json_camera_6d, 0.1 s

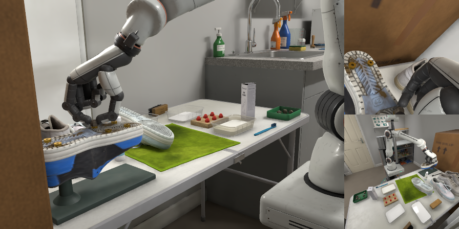R -187 23 807, -1 97 26, -99 -4 12, 1, tips 24 49 155, 27 81 157, 9 63 94, -14 59 85, -31 57 77. Base. Camera 1072, -3 -97 -24
{"arm": {"position": [-0.187, 0.023, 0.807], "rotation": [-0.122, 0.253, -0.960, -0.992, -0.039, 0.116], "gripper": 0.001, "thumb": [0.024, 0.049, 0.155], "index": [0.027, 0.081, 0.157], "middle": [0.009, 0.063, 0.094], "ring": [-0.014, 0.059, 0.085], "little": [-0.031, 0.057, 0.077]}, "base": [0.000, 0.000, 0.000]}

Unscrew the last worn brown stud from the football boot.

{"arm": {"position": [-0.186, 0.024, 0.808], "rotation": [-0.126, 0.251, -0.960, -0.992, -0.037, 0.120], "gripper": 0.000, "thumb": [0.026, 0.067, 0.145], "index": [0.029, 0.064, 0.147], "middle": [0.009, 0.063, 0.094], "ring": [-0.014, 0.060, 0.083], "little": [-0.030, 0.058, 0.076]}, "base": [0.000, 0.000, 0.000]}
